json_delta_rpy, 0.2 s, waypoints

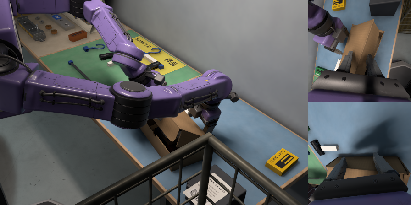R 623 -174 852, -3 31 -95, 10 -95 -31, 80. L 498 -174 945, 44 -26 -86, -89 -25 -39, 42. Base. Camera 149 -969 1632, 29 74 -60, 93 -36 1

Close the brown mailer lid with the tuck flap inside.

{"right": {"position": {"x": -0.3, "y": 0.6, "z": -0.8}, "rotation": {"roll": 0.1, "pitch": 0.2, "yaw": -0.2}}, "left": {"position": {"x": 5.5, "y": -0.1, "z": -13.1}, "rotation": {"roll": 0.0, "pitch": -0.4, "yaw": 0.1}}}
